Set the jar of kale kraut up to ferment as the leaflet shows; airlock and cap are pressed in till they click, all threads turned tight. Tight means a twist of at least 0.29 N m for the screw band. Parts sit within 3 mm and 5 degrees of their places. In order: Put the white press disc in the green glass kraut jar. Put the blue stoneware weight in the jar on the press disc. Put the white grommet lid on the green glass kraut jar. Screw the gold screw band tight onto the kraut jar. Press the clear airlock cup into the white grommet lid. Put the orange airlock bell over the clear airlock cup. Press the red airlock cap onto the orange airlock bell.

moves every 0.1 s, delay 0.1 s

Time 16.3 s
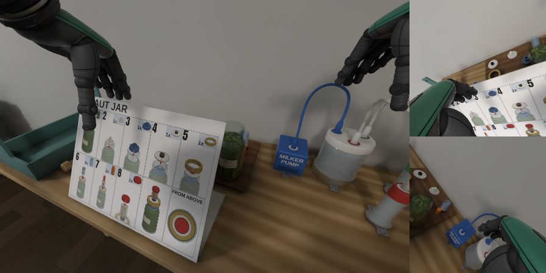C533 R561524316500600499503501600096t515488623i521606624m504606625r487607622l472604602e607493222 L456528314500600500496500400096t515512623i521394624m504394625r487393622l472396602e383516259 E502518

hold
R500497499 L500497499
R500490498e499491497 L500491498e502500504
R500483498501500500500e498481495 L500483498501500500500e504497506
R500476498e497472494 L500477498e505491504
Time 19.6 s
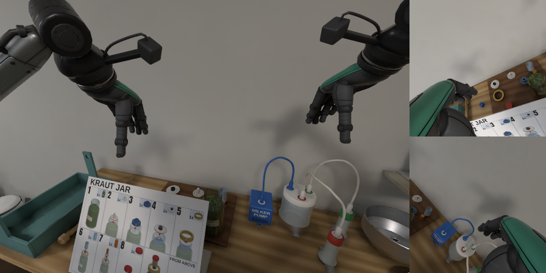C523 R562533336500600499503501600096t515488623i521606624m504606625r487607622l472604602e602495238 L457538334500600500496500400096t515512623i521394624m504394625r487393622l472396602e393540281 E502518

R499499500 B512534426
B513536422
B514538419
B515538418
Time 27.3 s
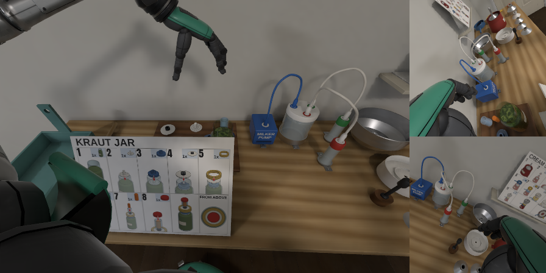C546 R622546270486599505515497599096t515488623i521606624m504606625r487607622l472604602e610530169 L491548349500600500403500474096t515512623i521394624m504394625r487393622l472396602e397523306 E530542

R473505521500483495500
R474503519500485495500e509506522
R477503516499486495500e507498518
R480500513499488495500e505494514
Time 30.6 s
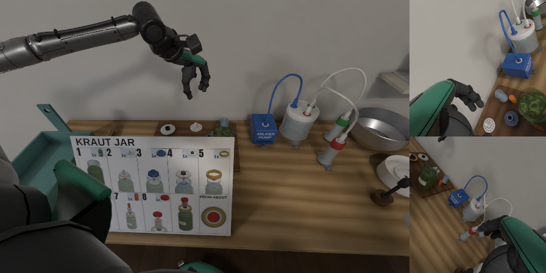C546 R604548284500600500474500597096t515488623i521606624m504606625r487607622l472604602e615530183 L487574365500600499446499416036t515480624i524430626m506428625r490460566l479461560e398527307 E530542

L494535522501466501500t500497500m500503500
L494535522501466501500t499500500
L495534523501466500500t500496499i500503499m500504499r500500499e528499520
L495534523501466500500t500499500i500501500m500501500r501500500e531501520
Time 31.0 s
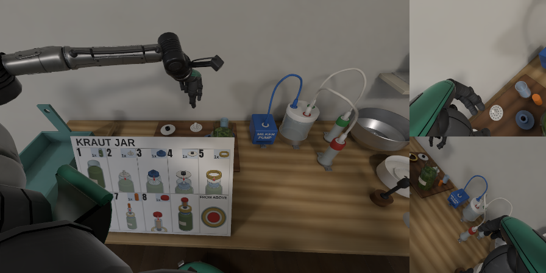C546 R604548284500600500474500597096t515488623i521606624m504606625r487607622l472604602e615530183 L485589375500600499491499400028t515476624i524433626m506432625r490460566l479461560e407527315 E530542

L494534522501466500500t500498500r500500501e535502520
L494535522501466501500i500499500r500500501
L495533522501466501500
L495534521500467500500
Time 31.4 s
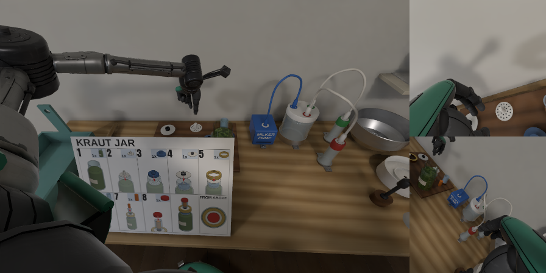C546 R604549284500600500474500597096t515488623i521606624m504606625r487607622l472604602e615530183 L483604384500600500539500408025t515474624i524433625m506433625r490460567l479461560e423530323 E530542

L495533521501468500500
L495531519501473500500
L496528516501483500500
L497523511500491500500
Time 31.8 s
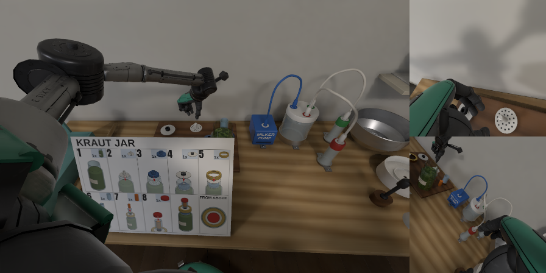C546 R604549284500600500474500597096t515488623i521606624m504606625r487607622l472604602e615530183 L481617393501600500573499432025t515473624i524433625m506433625r490460567l479461560e437538326 E530542

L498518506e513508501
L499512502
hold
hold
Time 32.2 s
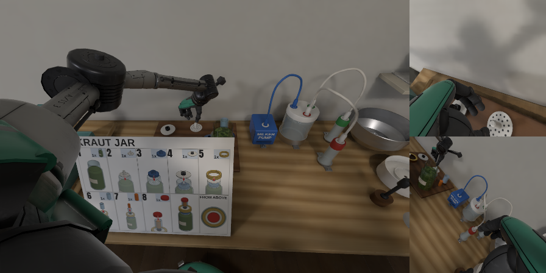C546 R604548284500600500474500597096t515488623i521606624m504606625r487607622l472604602e615530183 L480624395501600500577499436025t515473624i524433625m506433625r490460567l479461560e441540326 E530542

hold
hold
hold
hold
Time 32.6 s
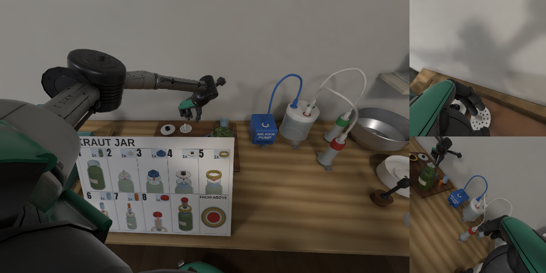C546 R604548284500600500474500597096t515488623i521606624m504606625r487607622l472604602e615530183 L480624395501600500577500436025t515473624i524433625m506433625r490460567l479461560e441540326 E530542

hold
L494497499
L487495499
L478494498
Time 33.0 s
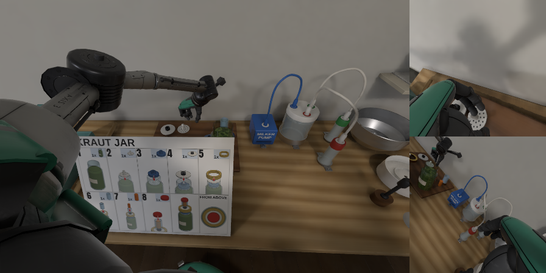C546 R604549284500600500474500597096t515488623i521606624m504606625r487607622l472604602e615530183 L478623395501600500577500436025t515473624i524433625m506433625r490460567l479461560e438540326 E530542

L473494496
L472496496
L476500497
L486506498
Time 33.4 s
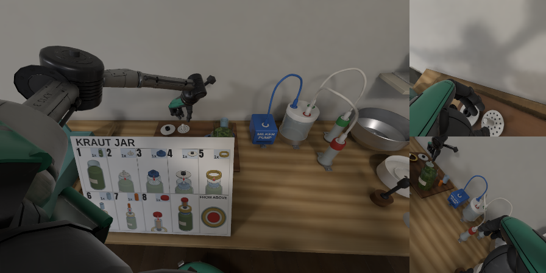C546 R604548284500600500474500597096t515488623i521606624m504606625r487607622l472604602e615530183 L468621394501600500577500436025t515473624i524433625m506433625r490460567l479461560e428538324 E530542

R500500500 L495508499500500501500
L500506500
hold
hold
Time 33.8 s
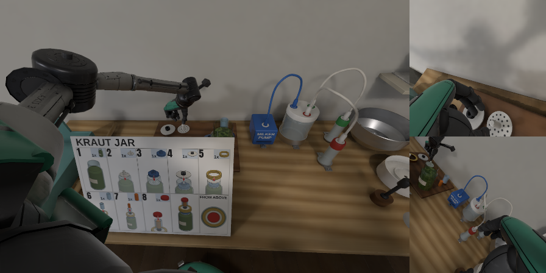C546 R604549284500600500474500597096t515488623i521606624m504606625r487607622l472604602e615530183 L465624394500600500576500436025t515473624i524433625m506433625r490460567l479461560e428539324 E530542

hold
hold
L502503501
L505508501
L505514501
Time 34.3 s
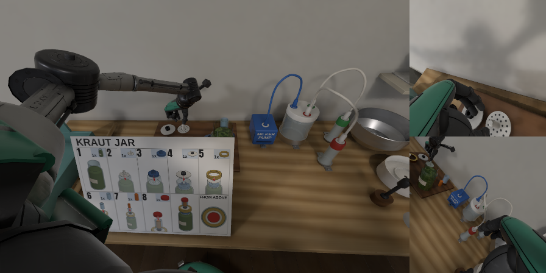C546 R604548284500600500474500597096t515488623i521606624m504606625r487607622l472604602e615530183 L466625394500600500577500436025t515473624i524433625m506433625r490460567l479461560e429539324 E530542

L503518500e511505502
L500515500e507505501
L500509500e503505500
Le501502500
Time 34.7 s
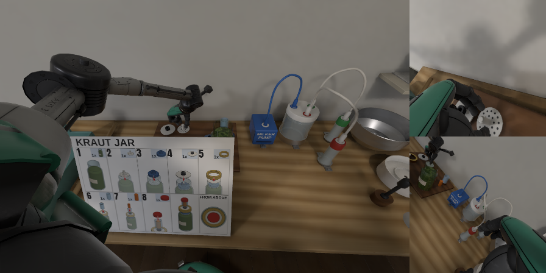C546 R604549284500600500474500597096t515488623i521606624m504606625r487607622l472604602e615530183 L467632394500600500577500436025t515473624i524433625m506433625r490460567l479461560e433542325 E530542

L500501500
hold
hold
Lt500497500i500502500m500503500
Lt500495500i500504500m500505500
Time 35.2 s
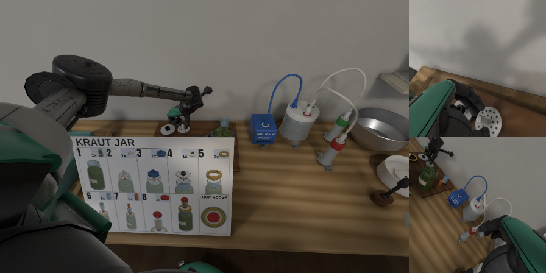C546 R604548284500600500474500597096t515488623i521606624m504606625r487607622l472604602e615530183 L467632394500600500577500436024t515473624i524433625m506433625r490460567l479461560e433542325 E530542

Li500504500
Lt500496500i500504500m500505500
Lt500496500i500505500m500505500
Lt500496500m500505500
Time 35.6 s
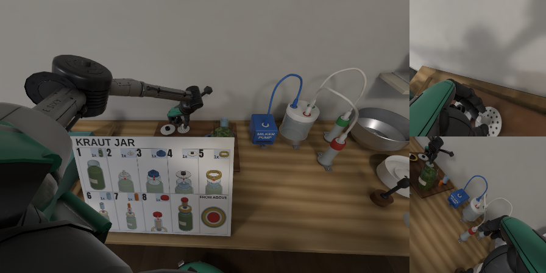C546 R604548284500600500474500597096t515488623i521606624m504606625r487607622l472604602e615530183 L467632394500600500577500436013t515467624i524439625m506440625r490460567l479461560e433542325 E530542

Lt500496500i500505500m500505500
Lt500496500i500505500m500505500
Lt500496500i500505500m500505500
Lt500499500i500501500
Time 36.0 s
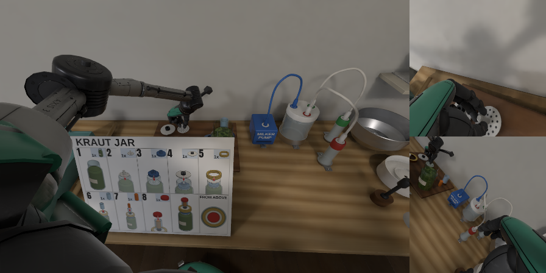C546 R604548284500600500474500597096t515488623i521606624m504606625r487607622l472604602e615530183 L467632394500600500577500436004t515464625i524443626m506446626r490460567l479461560e433542325 E530542

Lt500495499i499502499m500501499r500500499
Lt501491497i498504498m500502498r500500497l500500498
Ll501500497
Lt501491497i499506498m500504498r500500497
Lr500500497l501499497
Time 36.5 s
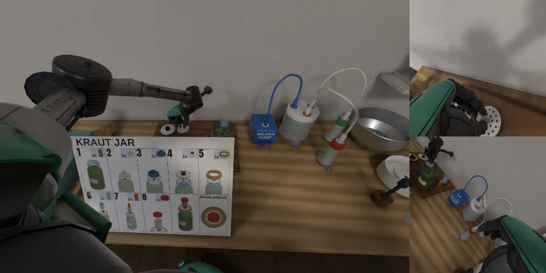C546 R604548284500600500474500597096t515488623i521606624m504606625r487607622l472604602e615530183 L467632394500600500577500436003t515463624i524443626m506446625r490460564l479461557e433542325 E530542

Lr500500497
Lr500500497l500500498
L500499500r500500497l500500498
L500495500
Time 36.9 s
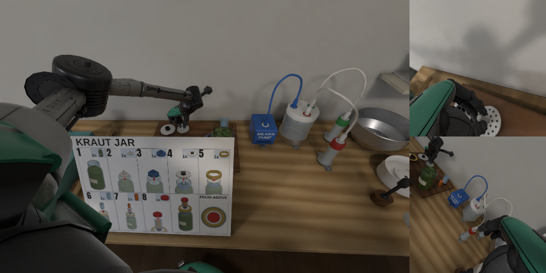C546 R604548284500600500474500597096t515488623i521606624m504606625r487607622l472604602e615530183 L467632394500600500577500436002t515463624i524443625m506446625r490460560l479461555e433542325 E530542

L500490500
L500482499500503500500r500499498l500499498
L500476499500508500500
L501469500500516500500
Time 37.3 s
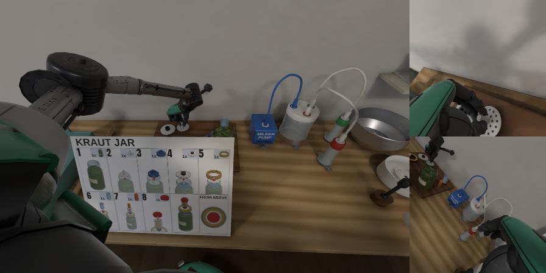C546 R604548284500600500474500597096t515488623i521606624m504606625r487607622l472604602e615530183 L467628394500600500576500435002t515463624i524443626m506446625r491460559l479460553e431540325 E530542

L501466499500523500500r499499499l500499499
L505463494499528500500
L511463489499530500500t501491497i498506498r499499499e468481486
L516465485500531500500t501490497i498507498m500505498r500499499
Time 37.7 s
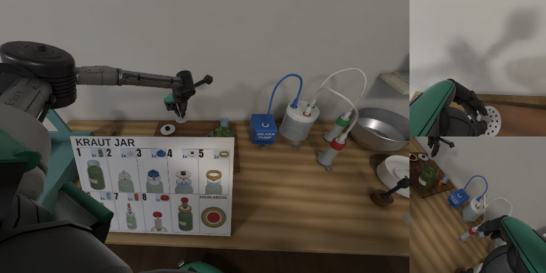C546 R604548284500600500474500597096t515488623i521606624m504606625r487607622l472604602e615530183 L469612392500600500547500412002t515463624i524443625m506446625r490459557l478459551e416532320 E530542

L520469481500531500500t501489497
L523473478499531500500t501489496r500499499
L525476477499531500500
L526478475499531500500
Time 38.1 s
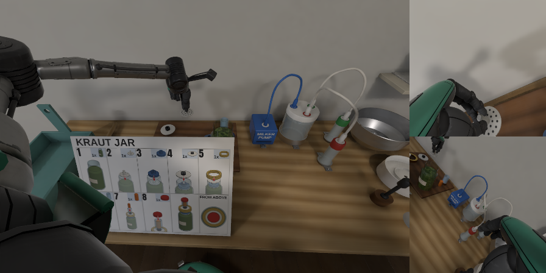C546 R604548284500600500474500597096t515488623i521606624m504606625r487607622l472604602e615530183 L477599384500600500504500400002t515462624i524443626m506447625r490458556l478459551e407529315 E530542

L526479475500531499500
L526479475500531499500
L526480474499531500500e494494496
L527479474499531500500e498493499
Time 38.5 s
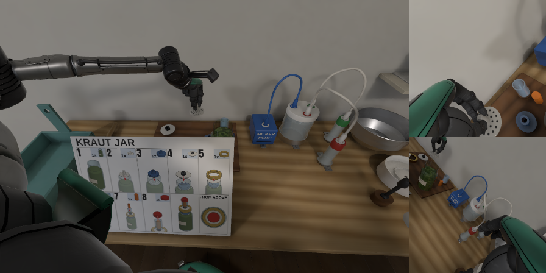C546 R604548284500600500474500597096t515488623i521606624m504606625r487607622l472604602e615530183 L488590373500600501459501409002t515462624i524443626m506447625r490457556l478459551e403528312 E530542

L528479475499531500500e501494500
L528481475499531500500e503496501
L528481475499531499500e506495503
L527485474499530499500e510495506
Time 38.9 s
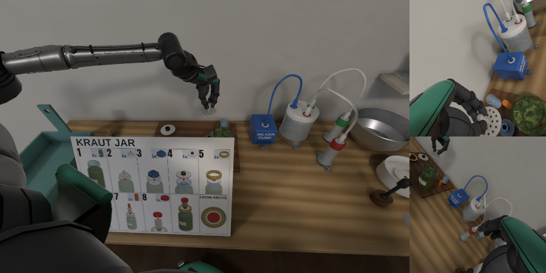C546 R604549284500600500474500597096t515488623i521606624m504606625r487607622l472604602e615530183 L499582362500600501423500436002t515462624i524443626m506447625r490457556l478459551e404526312 E530542

L526490476499527500500e511494507
L520502482499519500500
L512514489499510500500
L504519495t501491497m500504498
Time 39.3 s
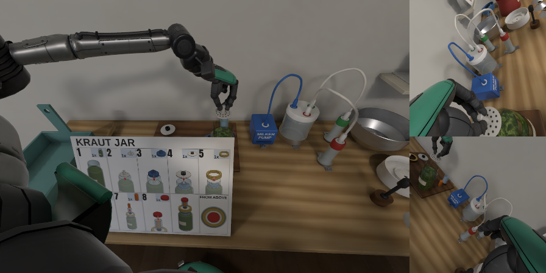C546 R604548284500600500474500597096t515488623i521606624m504606625r487607622l472604602e615530183 L509580353500600501406500465002t515462624i524443626m506447625r490457556l478459551e408525315 E530542

L501515499t501493498i499506498m500503499
L499509500
hold
Lt500492498
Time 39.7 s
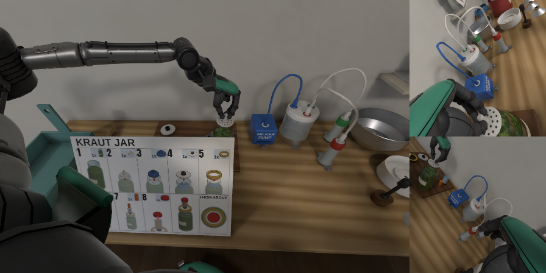C546 R604548284500600500474500597096t515488623i521606624m504606625r487607622l472604602e615530183 L509586353500600500406500466002t515463624i524444626m507447625r490457556l478459551e408526315 E530542

hold
hold
L499501499
L498503499
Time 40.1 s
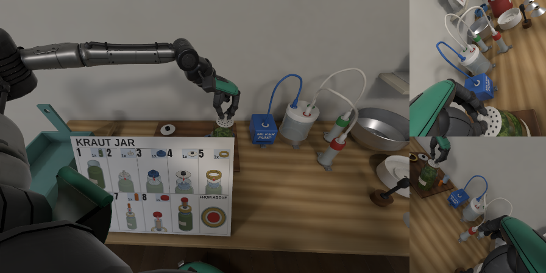C546 R604549284500600500474500597096t515488623i521606624m504606625r487607622l472604602e615530183 L509586353500600500406500466002t515463625i524444626m507447626r490457556l478459551e408526315 E530542

L498505499
L498505499
L498505499
L498505500
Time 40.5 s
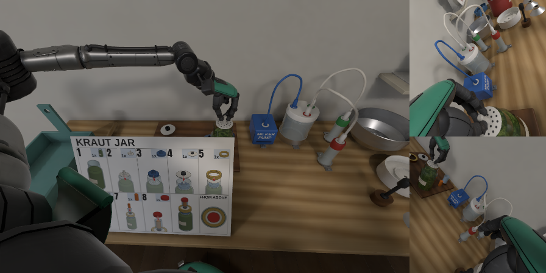C546 R604548284500600500474500597096t515488623i521606624m504606625r487607622l472604602e615530183 L508588352500600500406500466002t515463625i524444626m507447626r490457556l478459551e408526315 E530542

L499506500
L500505500
L500505500
L500505500
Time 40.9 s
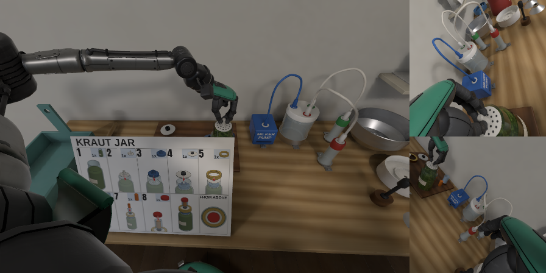C546 R604548284500600500474500597096t515488623i521606624m504606625r487607622l472604602e615530183 L508590352500600500406500466002t515463625i524444626m507447626r490457556l478459551e408527315 E530542

L500506500
L500505500
L500505500
L500505499
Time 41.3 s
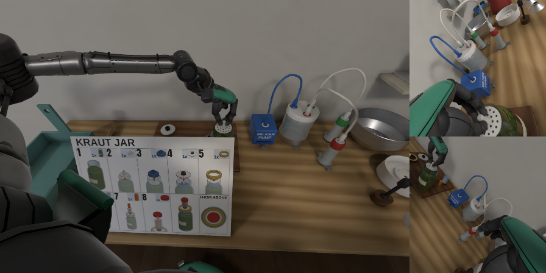C546 R604548284500600500474500597096t515488623i521606624m504606625r487607622l472604602e615530183 L508592352500600500406500466002t515463625i524444626m507447626r490457556l478459551e408528315 E530542

L500505499
L500505500
L500506500
L500506500
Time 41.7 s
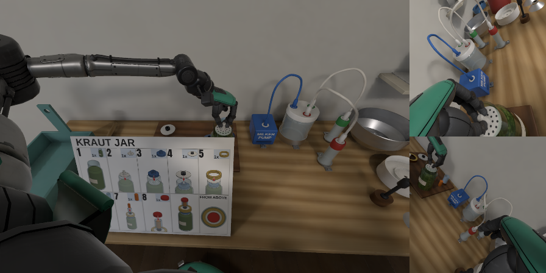C546 R604548284500600500474500597096t515488623i521606624m504606625r487607622l472604602e615530183 L508595352500600500406500466002t515463625i524444626m507447626r490457556l478459551e408528316 E530542

L500505500
L500504500
hold
hold
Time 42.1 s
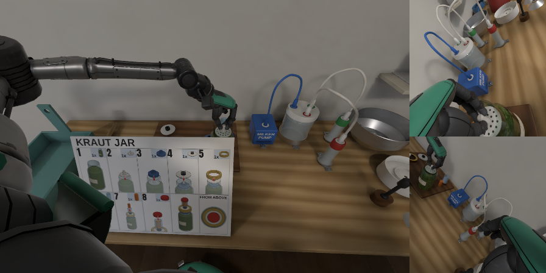C546 R604548284500600500474500597096t515488623i521606624m504606625r487607622l472604602e615530183 L508597352500600500406500466002t515463625i524444626m507447626r490457556l478459551e409529316 E530542

hold
Lt501496499i499503499m500501499
Lt500501500i500501500m500501500
Li500499500m500499500
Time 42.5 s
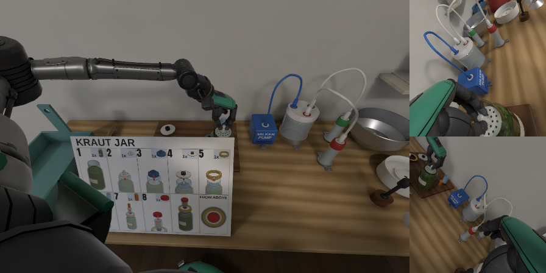C546 R604548284500600500474500597096t515488623i521606624m504606625r487607622l472604602e615530183 L508597352500600500406500466003t516464625i524443626m507447625r490457556l478459551e409529316 E530542

Lt500501500i500498500m500498500
Lt500502500i500497500m500497500
Lt500502500i500497500m500496500
L500500500t500503500i500497500m500494501
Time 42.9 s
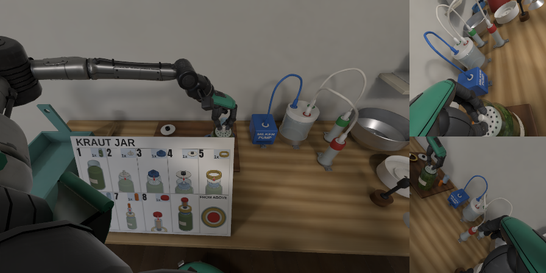C546 R604548284500600500474500597096t515488623i521606624m504606625r487607622l472604602e615530183 L508597352500600500406500466008t515466625i524440626m506446625r490457556l478459551e409529316 E530542

Lt500501500m500493501
Lm500493501
hold
Lm500495502
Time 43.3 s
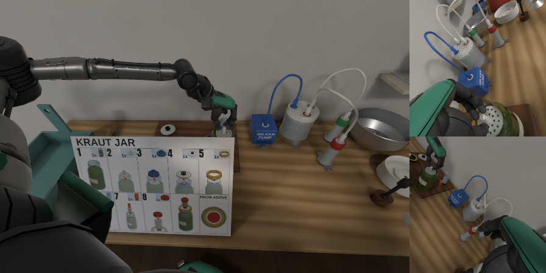C546 R604548284500600500474500597096t515488623i521606624m504606625r487607622l472604602e615530183 L508597352500600500406500466012t515467625i524438626m506442625r490457556l478459551e408529316 E530542

hold
hold
Lt500501500m501496501
hold
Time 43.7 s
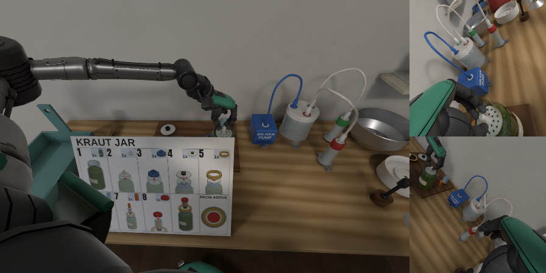C546 R604548284500600500474500597096t515488623i521606624m504606625r487607622l472604602e615530183 L508597352500600500406500466012t515467625i524438626m506441626r490457556l478459551e408529316 E530542

L500495500t500506499i500496499m501490500r500502502l500501502
L500487500t500512499i499491499m500483500r500502506l500502505
L499479504i499491500m500481500r500500505l500501504
L496474509t500506500m499491500r500500503
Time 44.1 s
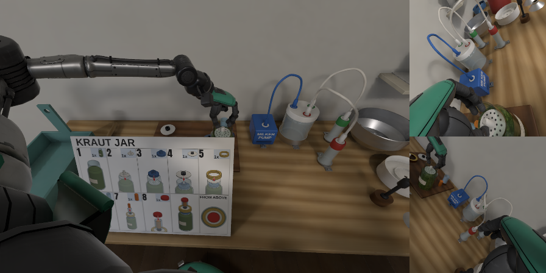C546 R604548284500600500474500597096t515488623i521606624m504606625r487607622l472604602e615530183 L508592353500600500406500466033t515476624i524431625m507426625r490459561l478460555e408528315 E530542

L490481520m499502500r500500502l501500502e497495498
L483498532m500506500r500500502e500497500
L480516538m500505500r500500502l500500502
L481528538r500500502l500500502
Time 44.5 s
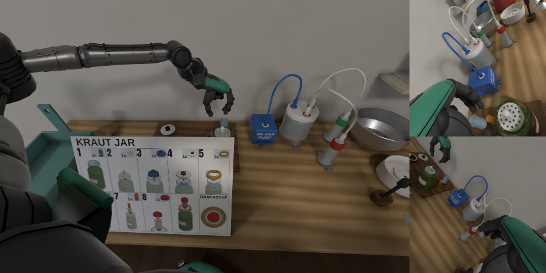C546 R604548284500600500474500597096t515488623i521606624m504606625r487607622l472604602e615530183 L502590364500600500406500466034t515478624i523429626m506428625r490459563l479460557e408527315 E530542

L485536531r500500502
L489543522r500500502
L493547512501500500500l500500501
L496548505r500501501
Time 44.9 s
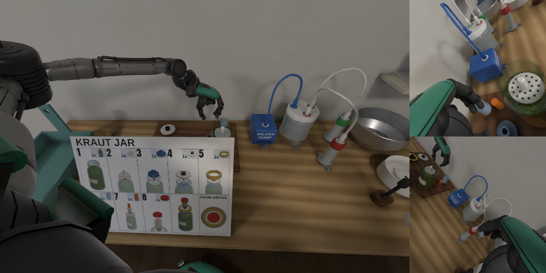C546 R604548284500600500474500597096t515488623i521606624m504606625r487607622l472604602e615530183 L498607374500600499406500466034t515478624i523429626m506428625r490459565l478460559e412534318 E530542

L499543501e510513505
L500536500l501501501e511510505
L500527500
L500519499
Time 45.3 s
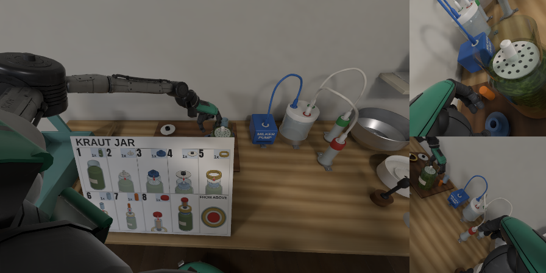C546 R604549284500600500474500597096t515488623i521606624m504606625r487607622l472604602e615530183 L497623375500600500406500466034t515478624i523429626m506429625r490460566l479461560e416539320 E530542

L499512499
hold
L500501500
hold
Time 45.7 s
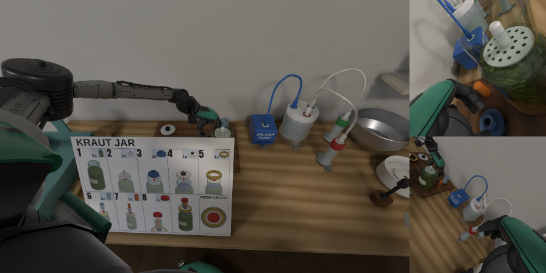C546 R604549284500600500474500597096t515488623i521606624m504606625r487607622l472604602e615530183 L497626375500600500406500466034t515478624i523429626m506429625r490460566l479461560e417540320 E530542

hold
L500501499
L500503499
L500505499
L501505500
L500505500
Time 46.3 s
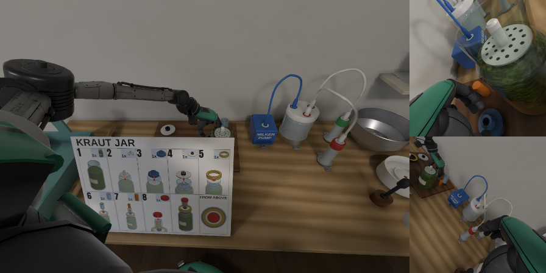C546 R604549284500600500474500597096t515488623i521606624m504606625r487607622l472604602e615530183 L497628375500600500406500466034t515478624i523429626m506429625r490460566l479461560e417541320 E530542

L500505500
L499505500
L500505500
L500506500
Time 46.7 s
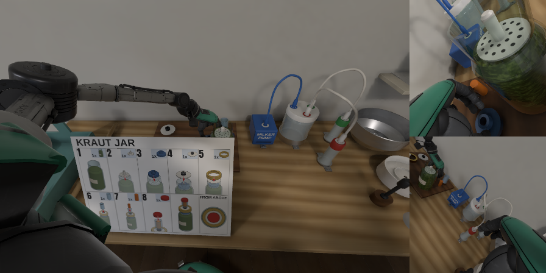C546 R604549284500600500474500597096t515488623i521606624m504606625r487607622l472604602e615530183 L497630375500600500406500466034t515478624i523429626m506429625r490460566l479461560e418543320 E530542

L500506500
L500505500
L500505500
L500505500
